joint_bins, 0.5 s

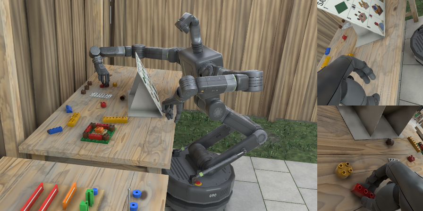R joints 102 42 -85 47 122 -101 -105, 593 -336 22, 0 0 -100, -38 92 0, 13, tips 15 30 125, 24 58 126, 6 58 125, -10 40 66, -21 39 60. L joints 42 106 -28 101 139 -76 -77, 387 438 106, 0 0 -100, -26 96 0, 28, tips 15 -25 124, 24 -68 125, 6 -68 125, -10 -40 66, -21 -39 60. Torso joints 118. Base. Camera 886 1690 724, -30 -88 -38, -95 30 6

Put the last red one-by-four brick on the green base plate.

147 130 120 131 137 119 138 0 130 140 123 127 121 125 127 122 125 128 128 125 129 128 124 129 129 128 128 129 128 128 74 128 128 128 128 128 128 128 128 128 128 128 128 128 128 128 127 128 128 128
